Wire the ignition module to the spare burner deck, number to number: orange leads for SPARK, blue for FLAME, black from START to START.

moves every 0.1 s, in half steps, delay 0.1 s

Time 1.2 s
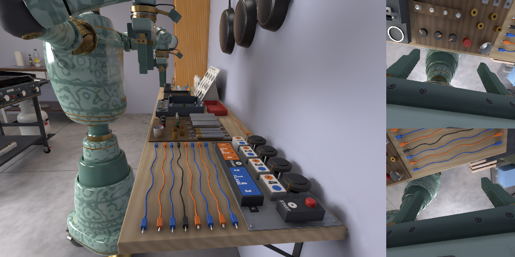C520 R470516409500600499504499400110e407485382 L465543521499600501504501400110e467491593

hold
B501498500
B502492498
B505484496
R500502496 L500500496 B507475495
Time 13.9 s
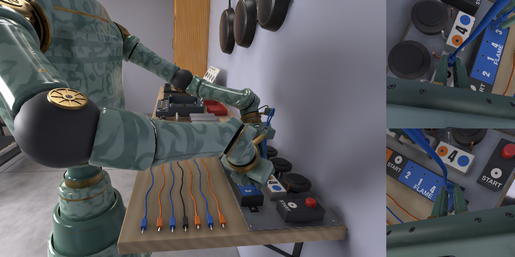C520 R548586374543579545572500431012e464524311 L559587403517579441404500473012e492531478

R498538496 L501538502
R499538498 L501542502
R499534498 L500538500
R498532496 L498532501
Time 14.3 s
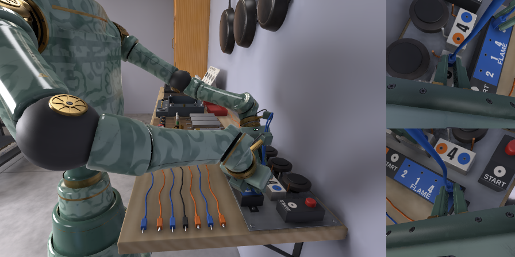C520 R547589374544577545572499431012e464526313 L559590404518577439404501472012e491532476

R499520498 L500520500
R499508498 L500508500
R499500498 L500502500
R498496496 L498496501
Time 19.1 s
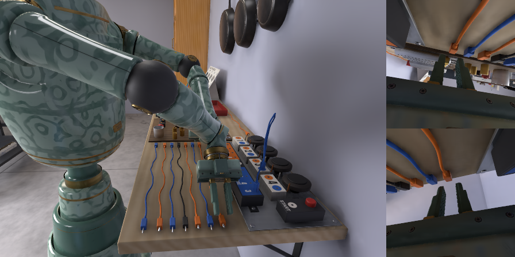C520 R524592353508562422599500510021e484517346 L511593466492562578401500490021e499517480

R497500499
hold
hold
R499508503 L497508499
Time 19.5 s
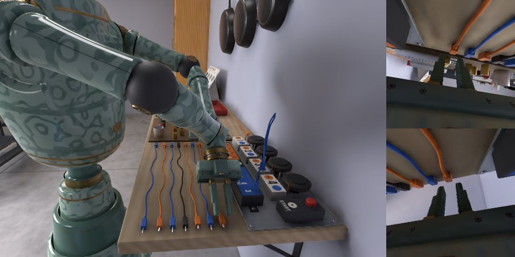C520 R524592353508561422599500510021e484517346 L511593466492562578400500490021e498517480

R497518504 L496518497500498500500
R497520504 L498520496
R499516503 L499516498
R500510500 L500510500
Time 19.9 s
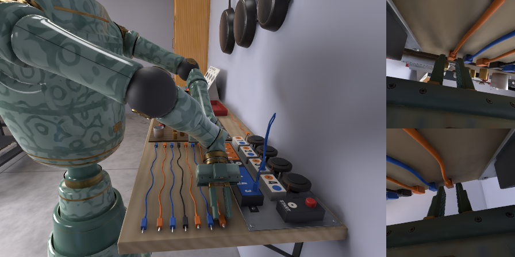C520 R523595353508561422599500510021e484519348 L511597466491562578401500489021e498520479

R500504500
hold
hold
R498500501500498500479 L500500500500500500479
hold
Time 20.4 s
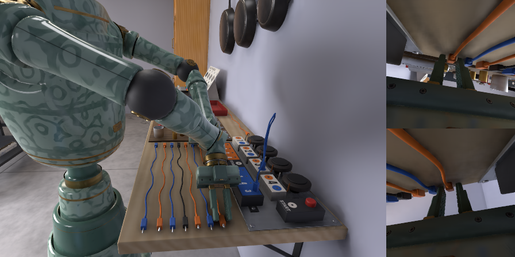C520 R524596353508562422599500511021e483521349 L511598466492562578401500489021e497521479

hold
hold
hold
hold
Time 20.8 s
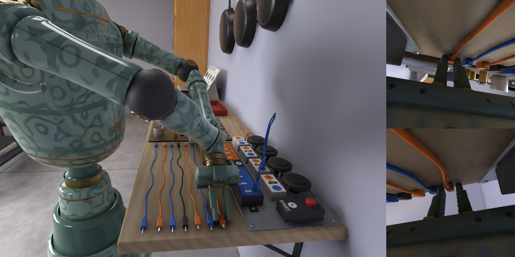C520 R523597353509562422599500511014e483521348 L511598466492562578401500489012e497521479

hold
hold
R500494500 L497496499
R501474502502502499500 L500476500497500499500
R503450505506504499500 L504454500495498498500
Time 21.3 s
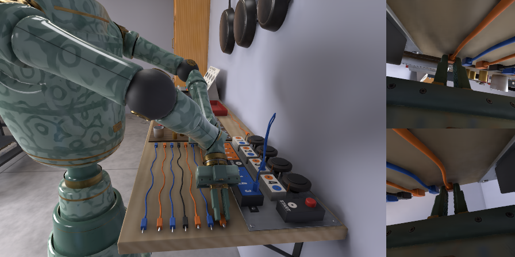C520 R524596353509562422599500511012e483520348 L511597466492562578401500489012e497521479

R507434512517508493500 L509442500485496494500
R509430516526512490500 L512442498476492490500e508456561
R509434520531514490500 L516444500469490489500
R509438525533516489500 L519450501468490488500
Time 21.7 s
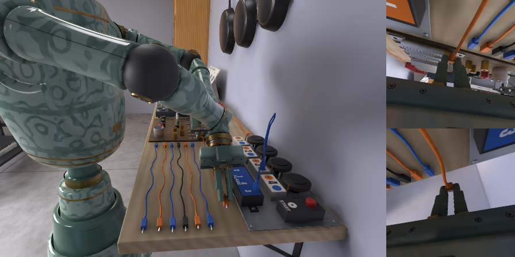C520 R525582356508572431600494505012e485510341 L513586465493572569401504486012e500511487

R511442528533516489500 L520454503468492488500
R512442530533516489500 L522454502468492488500
R509444534533516489500 L524456503468492488500
R509444538533514489500 L526458502468492488500
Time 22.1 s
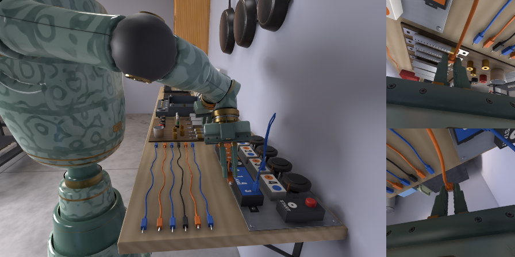C520 R528570362507586449599486491012e485501333 L518576466496587549403508478012e498505502

R513448541533514489500 L526462502468490488500
R514452542533516489500 L528464501468490488500
R513456545533516489500 L530466500468492488500
R513462545534514488500 L529470498468492488500
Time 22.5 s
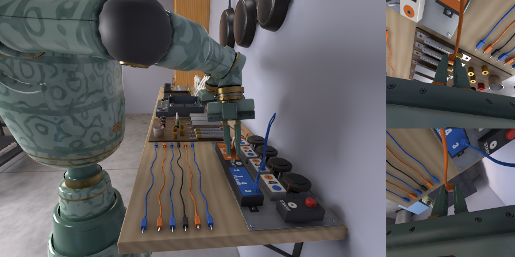C520 R530559371510595470595482476012e483495328 L524568466501596527406510469012e493503515

R514468547534514488500 L525476496467492486500
R515474549533514489500 L523482492467492486500
R516480550533516489500 L524486489468492488500
R519488551534516486500 L523490488468490488500
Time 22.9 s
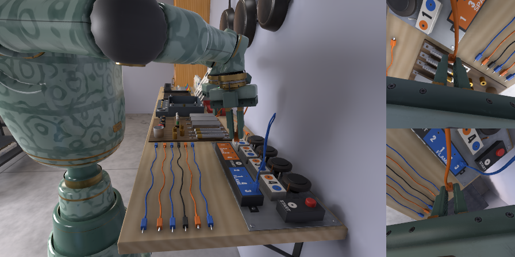C520 R533553381516598493591482462012e482495326 L529563464510599504409511461012e487504524

R521496550534514486500 L523496483466490489500
R521504550534514488500 L519500481466492487500
R522510549534514488500 L517506477467492486500
R525518550534514488500 L515512474467492486500
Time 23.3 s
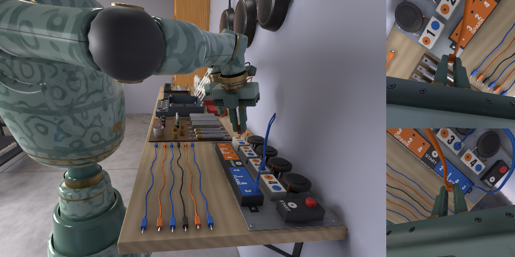C520 R538553392525596515584486448012e481500325 L534563461519596482413508452012e482508530

R525526550534516488500 L513518470468492488500
R527532549534516486500 L510522467468492488500
R532542551532514487500 L510528465467490486500
R538552552530514488500 L508536461468492488500
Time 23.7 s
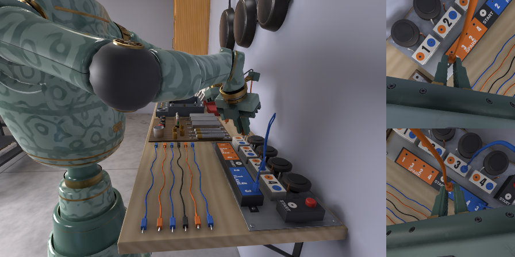C520 R544559403536587534577493436012e480510326 L537567454529588462416504445012e477514533

R544566551525512491500 L507546455476494490500
R549574548517506493500 L505552451485496494500
R547574540 L504550457492498498500
R542564527501502497500 L502544470
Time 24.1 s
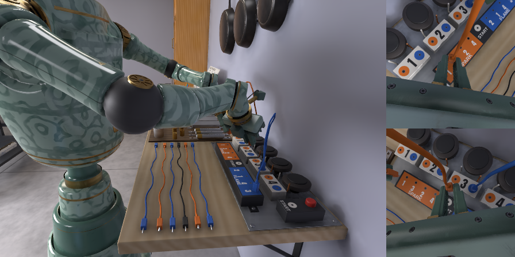C520 R553573413542579545572500431012e479522335 L538577445536579450419500442012e475523530

R531548515 L501534481
R520534507 L498522488
R511518503 L499512494
hold
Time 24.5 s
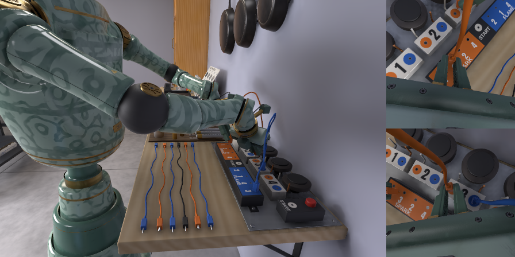C520 R559583416543579544572500430012e480526346 L539584441536579450419500441012e476528526

hold
R497500499
hold
hold
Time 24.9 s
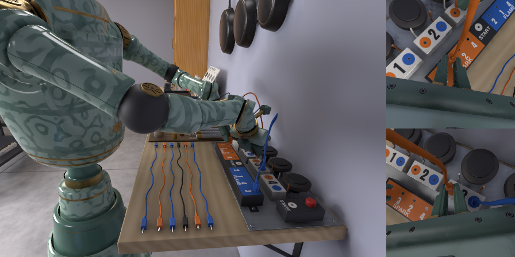C520 R560583416543579544572500430012e480527347 L539584441536579450419500441012e476529526

hold
R497506499 L497508504
R496512500 L498516505
R499516503 L501518502
R503516505 L504516495
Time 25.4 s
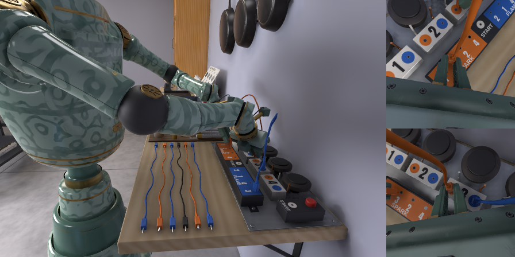C520 R559585416543579544572500430012e480527347 L539586442536579450419500441012e475529526

R502522504 L503522496
R499528498 L500528500
R499536498500500500500 L501536502
R499542498 L501544502
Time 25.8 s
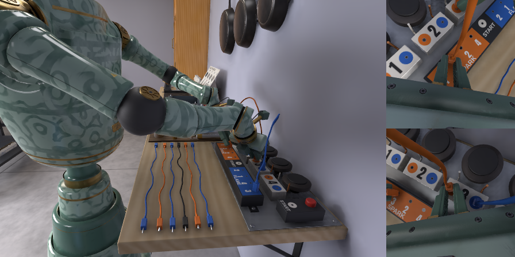C520 R559587417545578545572499430012e480529349 L539588441537577449419500441012e475531525

R500542500 L501544502
R500532500 L500534500
R500520500e505494504 L500522500
R499508498 L500510500
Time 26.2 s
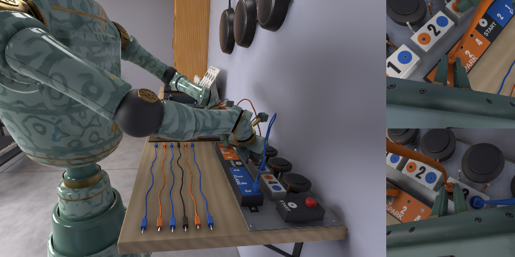C520 R559588417545577546572499430012e479530349 L539590441538577448419500441012e474532524

R499500498 L500502500
R499496498 L500498500
hold
hold
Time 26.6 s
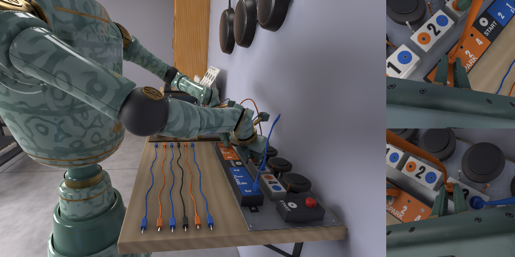C520 R560588417544578544572499430012e480529348 L539590441536578449419499442012e475531524

hold
hold
R498498501
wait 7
R498498501500500500510 L498498501500500500510
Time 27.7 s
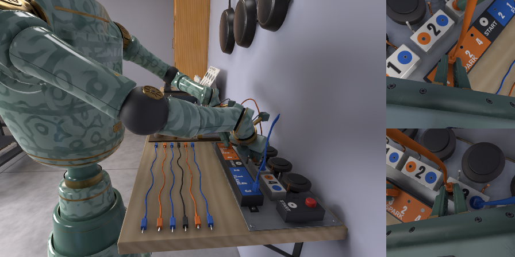C520 R560588417543579544572499430012e480528349 L539590441536579450419500442012e475531524

R498498501500500500509 L498498501500500500509
hold
hold
R499500498 L500500500
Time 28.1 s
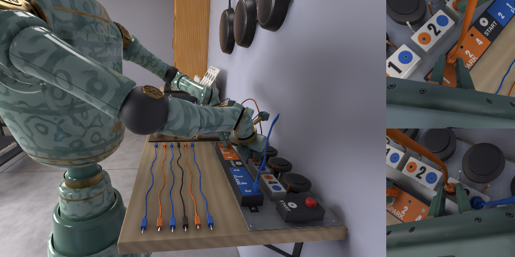C520 R560588417543579544572499430021e480528349 L539589441536579450419500442021e475531524

R490484490 L494488506
R475462479 L487474514
R453448464496498502500 L477462521504500500500
R433444452491494505500 L470458525511502503500
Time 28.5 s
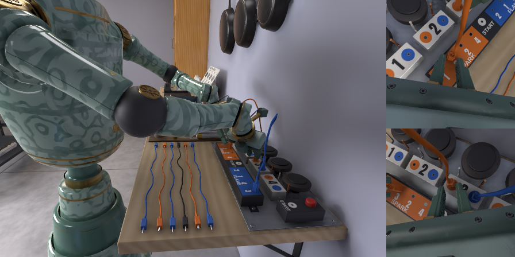C520 R556583414543579544572499430021e480527344 L538586443536579450419500441021e474529526

R428450448481490508500 L467464523520506507500
R434464450472486511500 L466474521529508511500
R441478450466484512500 L467482518533510514500
R442484447464484513500 L466486516534510513500
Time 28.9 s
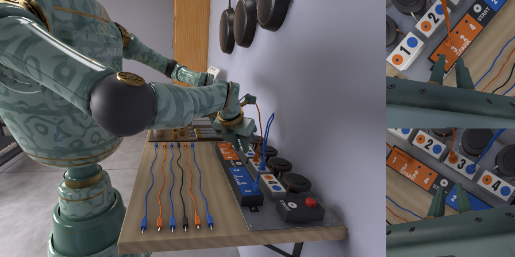C520 R542574404536587534577493436021e477520328 L531579448529588462416504445021e475523530

R441488446463484516500 L463490516534510513500
R442492443463484516500 L460492515534508513500
R443496442464484513500 L459496516535508515500
R444500439464484513500 L457498517535510515500
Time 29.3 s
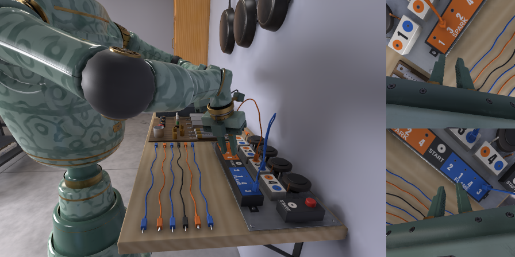C520 R531572392525596513584485449021e478512323 L523577451519597483412509453021e481518527

R446504438465484515500 L455500518535510515500
R448508437465484515500 L455504518534510513500
R452512437464484513500 L456508515534510513500
R457514437462484514500 L456510515535510515500
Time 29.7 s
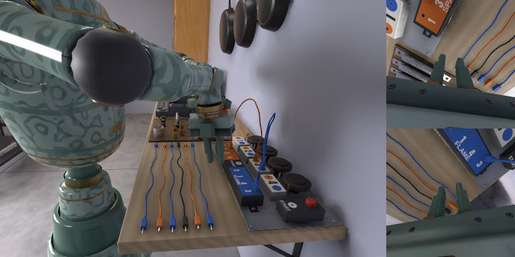C520 R520573379516598491591482463021e478507320 L514577455509599506408511462021e486515521

R460518440462484514500 L459512516535510515500
R465520444464484513500 L461514517534508513500
R470522448464484513500 L463516516534508513500
R475522450465484515500 L465516515534510513500
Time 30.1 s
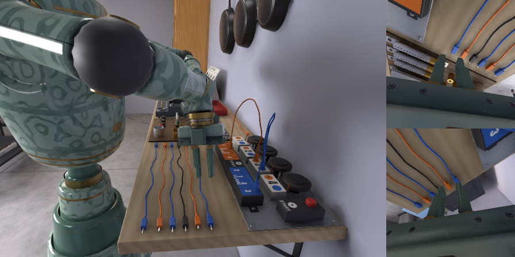C520 R512577366510594467596482479021e478504320 L505580459501595531405510471021e492512513

R481524453466486512500 L469518515534510513500
R487524459466486512500 L474520514534508513500
R490526465464484513500 L477522512534508513500
R493526470464484513500 L481522511534510513500
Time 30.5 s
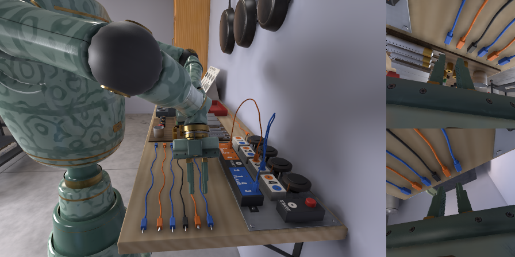C520 R508582357507583445599488494021e481504325 L499584462495584554402507480021e497511501

R498526476466484512500 L484522509534510513500
R501526481467484511500 L487524509534510513500
R501530486472486511500 L490528508528508510500
R504532491479490507500 L494532506520506507500
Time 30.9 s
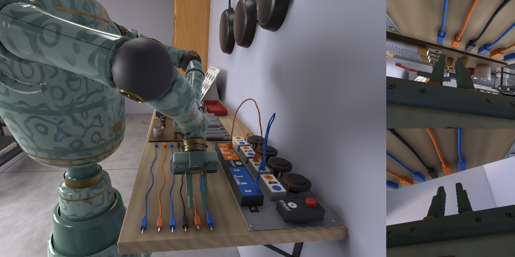C520 R508588352508568427600497507021e484508335 L496589464493567574401502489021e500512487

R503524496489494504500 L497524504512502505500
R502510499496498500500
L498500501
R498498501500500500500
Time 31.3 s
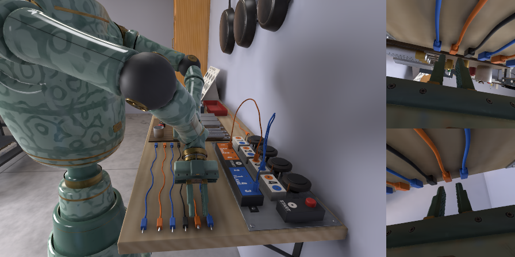C520 R509592351509562422599500511021e484513340 L496593465492561579400500490021e499516480

R498498501
hold
R498506501 L499506498e496512505
R497516504 L499516498
R498520505 L497520499
